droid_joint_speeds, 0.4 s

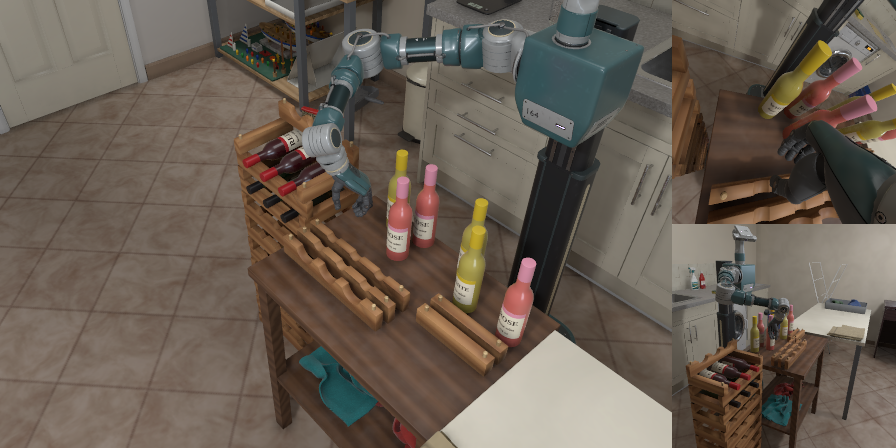R joints 74 56 -87 90 103 -90 -115, 471 -259 141, 18 -11 -98, -83 52 -21, 30, tips 15 24 124, 21 69 125, 4 70 126, -13 70 121, -28 72 109. Torso joints 730. Base. Camera 1253 636 1146, -48 -57 -67, -76 65 -1

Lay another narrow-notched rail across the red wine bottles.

[0.00, -0.38, -0.06, -0.17, -0.18, -0.13, -0.47, 0.68, 0.000, 0.000, 0.000, 0.000, 0.000, 0.000, 0.000, 0.000, 0.000, 0.000, 0.000, 0.000, 0.000, 0.000, 0.000, -0.001, 0.000, 0.000, 0.000]
